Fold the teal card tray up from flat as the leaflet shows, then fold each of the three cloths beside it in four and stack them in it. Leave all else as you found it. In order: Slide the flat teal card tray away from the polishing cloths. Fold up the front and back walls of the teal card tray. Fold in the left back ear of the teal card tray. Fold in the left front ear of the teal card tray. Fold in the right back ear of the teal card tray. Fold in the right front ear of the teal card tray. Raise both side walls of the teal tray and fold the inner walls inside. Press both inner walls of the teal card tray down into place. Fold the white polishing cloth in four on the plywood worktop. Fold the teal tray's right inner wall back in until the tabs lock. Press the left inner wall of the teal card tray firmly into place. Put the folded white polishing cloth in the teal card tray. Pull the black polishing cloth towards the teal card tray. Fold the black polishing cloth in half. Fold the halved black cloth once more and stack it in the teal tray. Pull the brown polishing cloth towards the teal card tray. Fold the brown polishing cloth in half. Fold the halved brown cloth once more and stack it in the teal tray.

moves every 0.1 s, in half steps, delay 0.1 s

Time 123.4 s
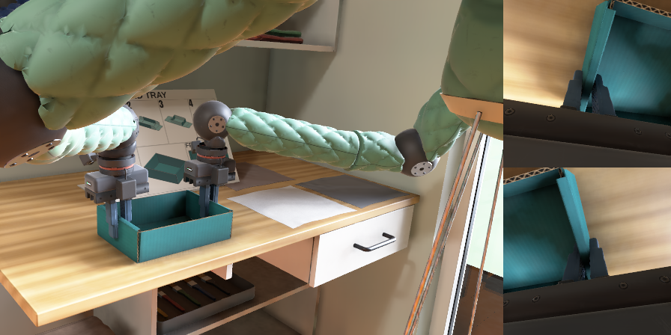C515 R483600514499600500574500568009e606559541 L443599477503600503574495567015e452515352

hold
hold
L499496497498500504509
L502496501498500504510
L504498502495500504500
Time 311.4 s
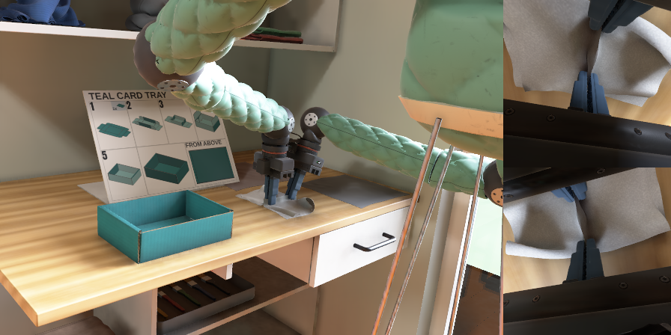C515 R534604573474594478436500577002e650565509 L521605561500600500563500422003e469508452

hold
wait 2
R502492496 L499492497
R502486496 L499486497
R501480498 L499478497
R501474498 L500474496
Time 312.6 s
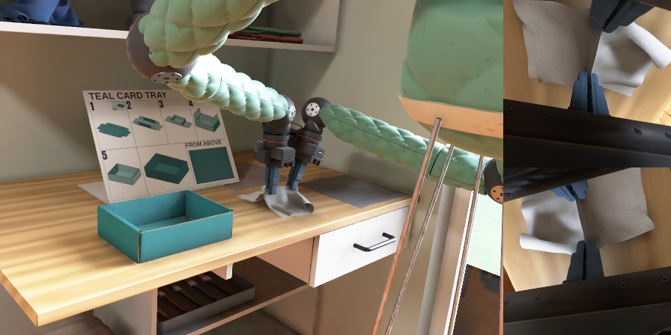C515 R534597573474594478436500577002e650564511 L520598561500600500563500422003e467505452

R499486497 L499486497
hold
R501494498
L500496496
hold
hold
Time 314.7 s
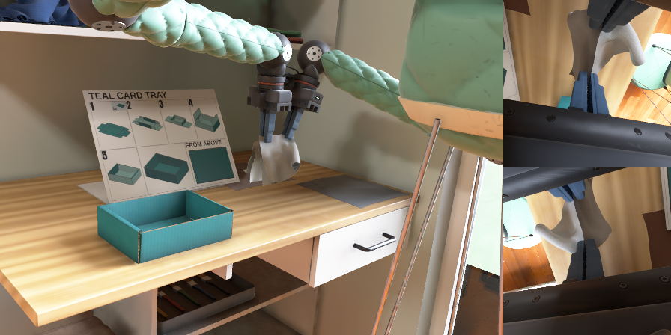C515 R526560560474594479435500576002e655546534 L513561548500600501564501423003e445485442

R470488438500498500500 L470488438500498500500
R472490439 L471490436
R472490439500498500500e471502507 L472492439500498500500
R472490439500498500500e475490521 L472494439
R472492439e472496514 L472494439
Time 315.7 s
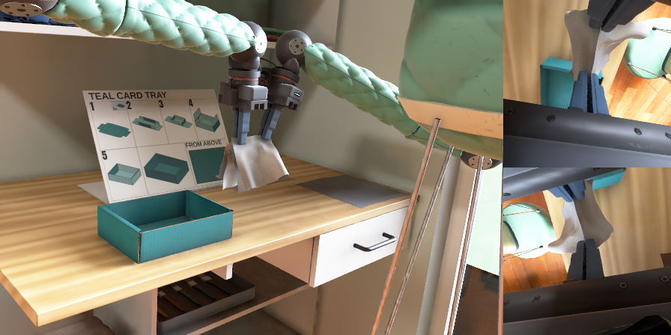C515 R511556530474594478433500575002e642550533 L497557518501600501567500425003e426483415

R465494443e445522484 L465496443
R463496442e447512494 L462496443
R462498443e453492515 L461496445
R461498447500498500500e450490516 L459498446
R458498448 L458498448
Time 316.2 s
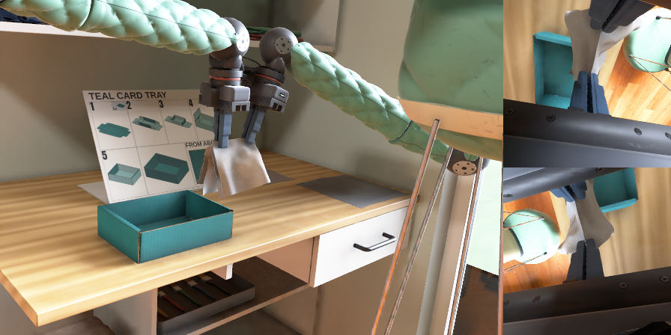C515 R500556514474594478433499574002e629552533 L487557502500600501567501426003e417481396

R455498448 L455498448
R454500450 L454498450
R452500449 L451500451e485490444
R453500452 L452502454e486486447
R452502454 L450502455
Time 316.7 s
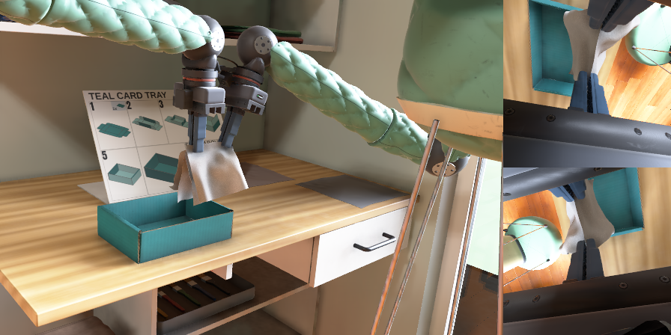C515 R489556503474594477433500574002e617555530 L476557490500600501567501426003e413479383

R452502458 L452502458
R462502466 L462500466
R474500477 L474500477
R488498489 L488498489
hold
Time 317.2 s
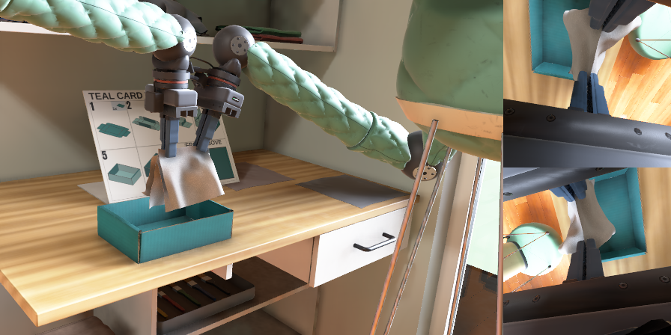C515 R478557493475594477433500574002e605557525 L464558481500600501567501426003e411477370

R504498500
hold
L503498499
hold
hold
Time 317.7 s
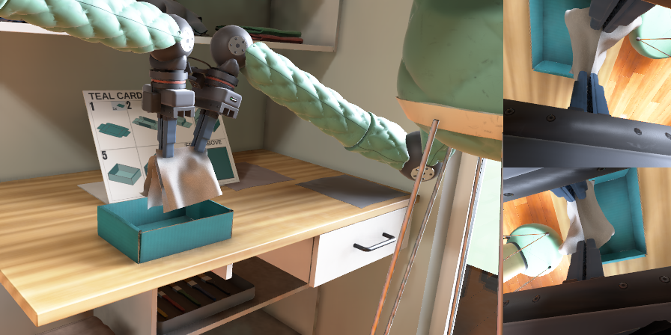C515 R477557493474594477433500574002e604557525 L464558481500600501567501426003e411477369

hold
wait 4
R511498492 L509498491
R517498484e501506489 L516498484
R525498475 L525498475
R530500471 L529500468
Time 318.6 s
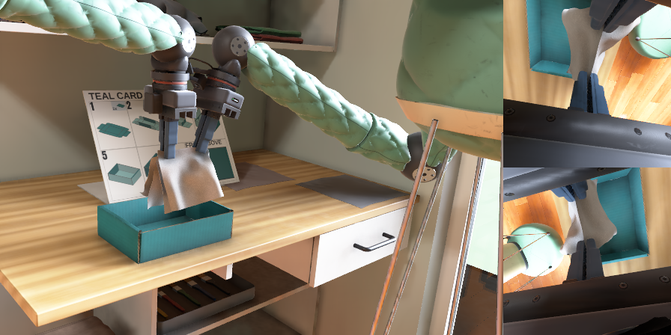C515 R479557491474594477433500574002e605558524 L465558479500600501567501426003e411477368

R533504468 L531504467
R532504470 L531506469
R531506469 L531508469
R531512469 L529510468
R529516472 L528516470e500508491
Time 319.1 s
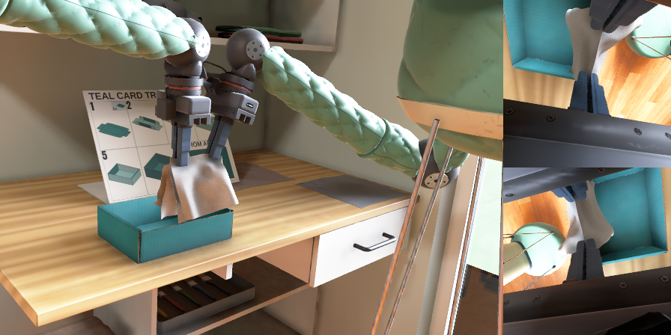C515 R486559483474594477433500574002e611561521 L473560471500600501567501426003e411479364

R528520474 L526520473
R526528478 L524526477
R521532482 L519532481
R515536490 L513538489
R506540497 L505540496
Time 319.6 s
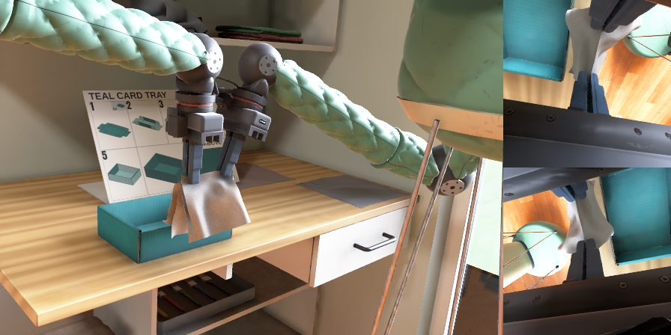C515 R492565476474594477433500574002e618563518 L479567464500600501567501426003e412483362

R500540504e508506489 L498540504
R494540511 L493538508
R489534517 L488534514500500500500
R481526522 L481528522
R478520529 L477520526
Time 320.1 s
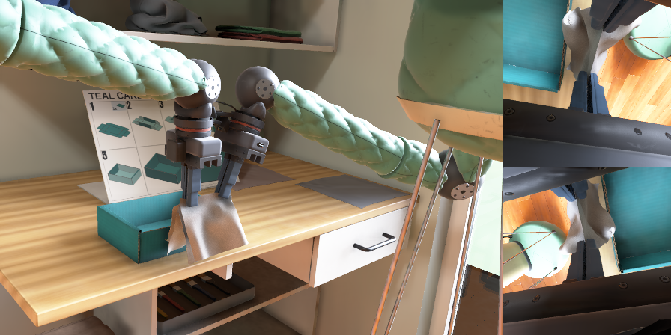C515 R491576477475594477433500574002e622564516 L478577466500600501567500426003e413488363

R474514531 L473514529
R474510531 L472510530
R474508531 L472508530e502498526
R473506533 L472506530e502498526
R473506533 L472506530e502498526
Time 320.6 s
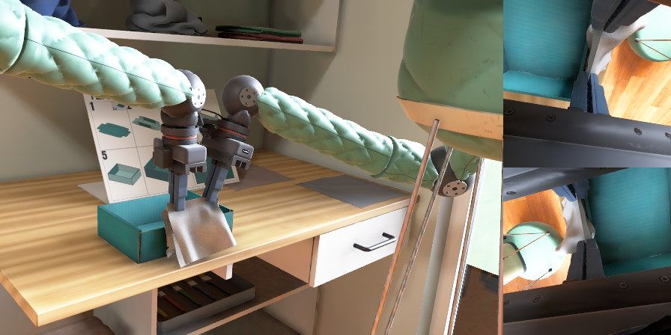C515 R484581485475594477432500574002e618563518 L471582473500600500567500426003e414489367

R474508531 L472508530
R474510531 L472510530
R474514531 L475514530
R476516528 L476516528
R481514522 L482512520
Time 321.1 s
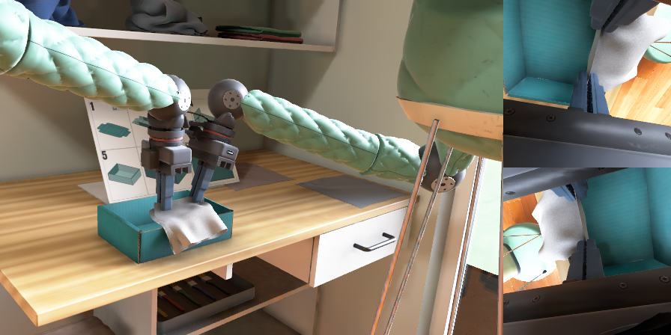C515 R477584494475594477432500574002e613562520 L463585482500600500567500426003e415490372

R488508514 L488508514
R496502507
hold
hold
hold
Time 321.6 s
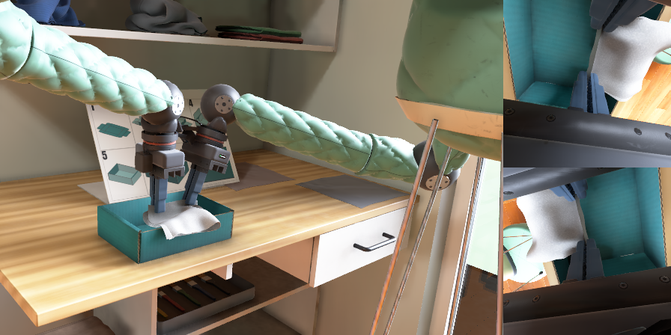C515 R473587497475594477433500574002e611561520 L460588485500600501567500426003e415491374

hold
hold
hold
R504484497 L502486496
R505470496 L505472496
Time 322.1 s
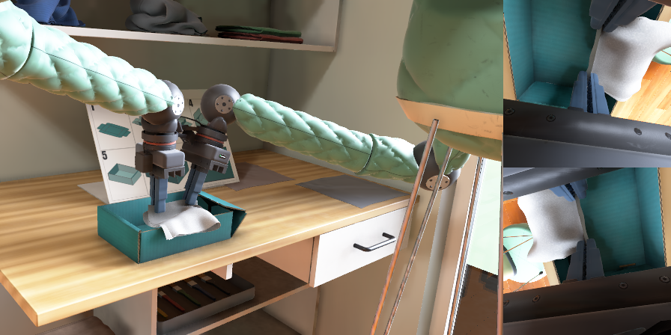C515 R473587497475594477433500574002e611561520 L460588485500600501567500426003e415491374

R508456493 L507456492
R510448490e483496502 L508448489
R513444489 L511444488
R513446489 L513446489
R515446490 L515446490e493476501
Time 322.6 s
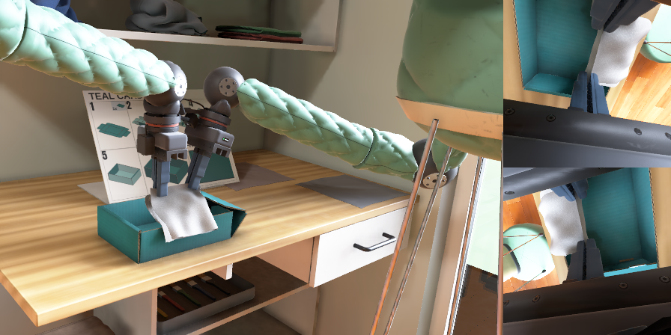C515 R475575495474594477433500574002e609560522 L462576483500600501567501426003e413485371

R516446491 L516446491e493476501
R520444493 L519446490e494474503
R523448492 L522448489e495478504
R530454491 L528452490
R537460495 L535460494
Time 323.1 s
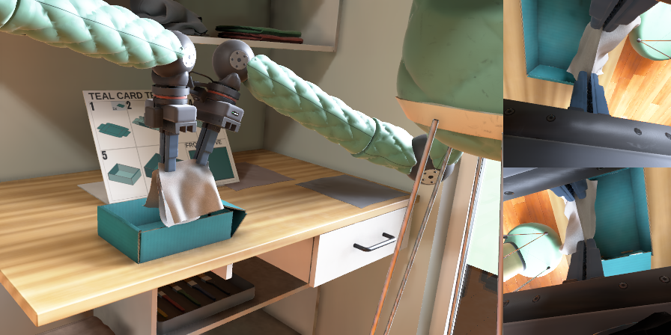C515 R479563493474594477433500574002e609559524 L466564481500600501567501426003e411479370

R544470508 L545470506
R547482518 L547482518
R548488526 L548490526
R548490533 L547492530
R546492532e539492512 L546492532
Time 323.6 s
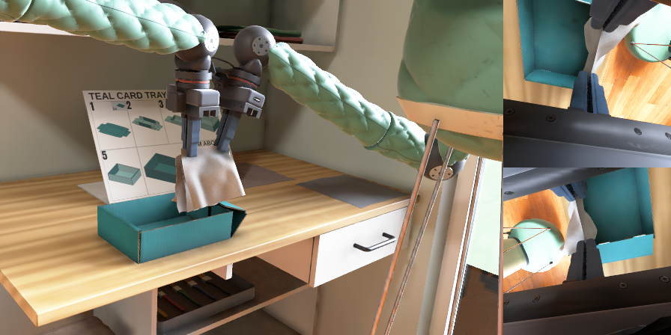C515 R490556495474594477433499574002e617557528 L476557483500600501567500426003e412479377

R546494532 L546492532
R546494532501502498500 L545492531
R545494531 L545494531
R544494533 L542496532e516504554
R544494533 L542496532
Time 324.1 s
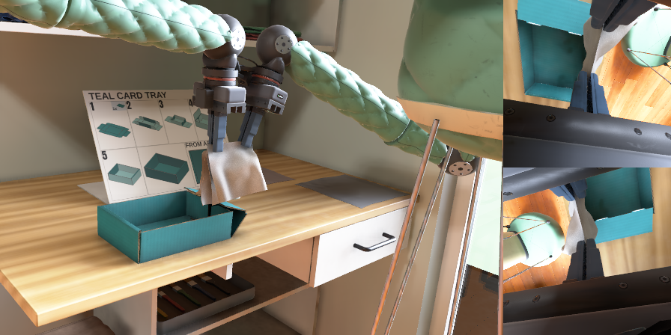C515 R501555504475594477433500574002e630554531 L488556492500600500567500426003e416481391

R544496533 L544494533
R544496533 L545496531
R543496530500500500500e543486509 L541498529500502500500
R544498528e545486506 L542498527
R543500530 L542500527
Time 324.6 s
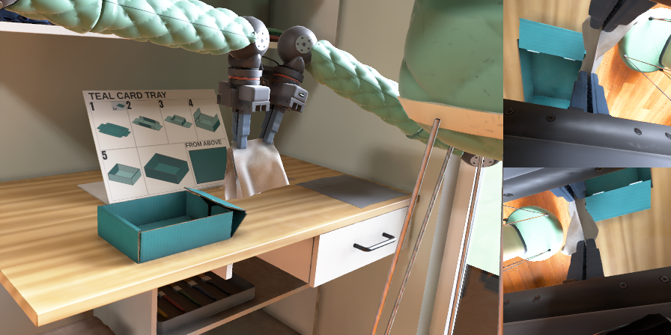C515 R513555513475594477433500574002e644549535 L500556501500600500567500425003e421483404

R543502530 L541502529
R543506530 L543508530
R544508528 L542508527
R541508529 L542510527
R538510527 L538510527e528510545
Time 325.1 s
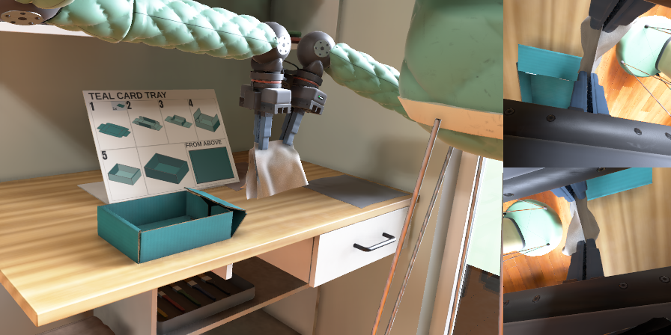C515 R525556522474594477433500574002e659542537 L511557510500600500566500425003e428486417

R524506518 L524506515
L509498505
hold
hold
hold
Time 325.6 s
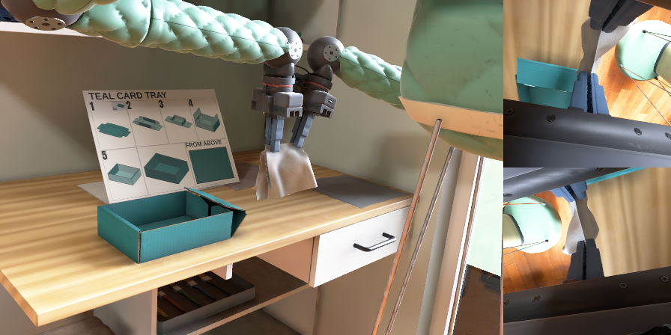C515 R530558526475594477433500574002e665539537 L516559514500600500566500425003e431487422

hold
R503496499
hold
R511502506500502500500 L509502505
R526510519e525492495 L524510518
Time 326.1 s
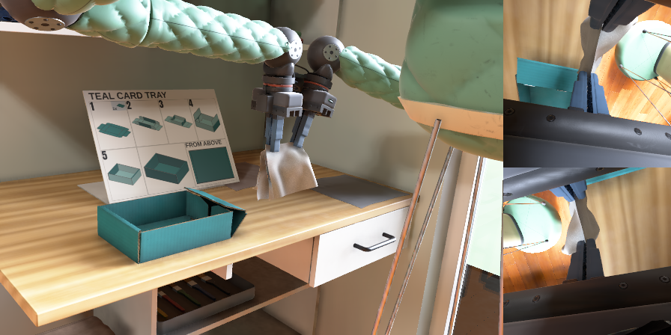C515 R530558526475594477433500575002e666539537 L517559514500600500566500425003e432487423

R537516529 L536518526
R540522531 L538522530
R535526528 L534528530
R529534527 L527534526
R521540520 L519538519
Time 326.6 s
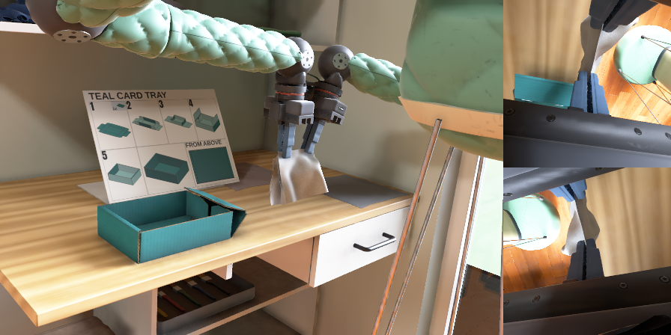C515 R538563533474594477434500575002e676534536 L525565521500600500566500425003e438491431

R518542517 L517542514
R515546515 L515548515
R509544516e502512488 L508546515
R496540520e485518490 L494540519
R481532526e470522497 L480534525
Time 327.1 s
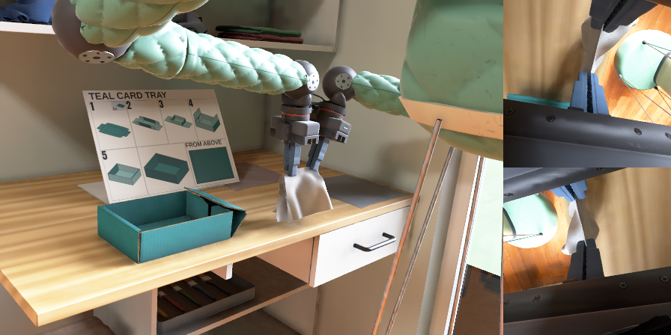C515 R542576539474594477434500575002e681534534 L529577527500600500566500425003e445498435

R469524531 L468526530
R467522532 L465522531
R466518534 L466518534e514498517
R468514535 L466514534
R467514537 L465514536
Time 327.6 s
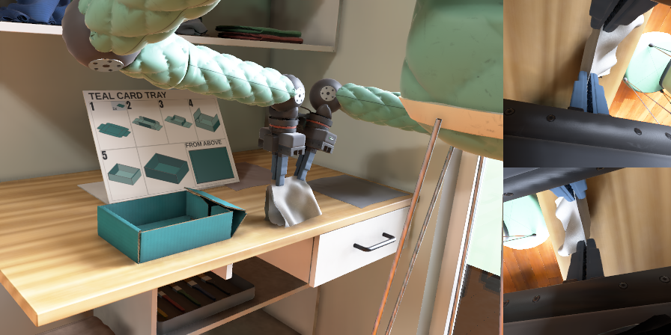C515 R534584548475594477434500575002e671539534 L521585536500600500566500425003e448500438

R467516537 L467516537
R468518535 L468518535
R469520533 L467520532
R469524533 L467524532
R471524532 L469524531
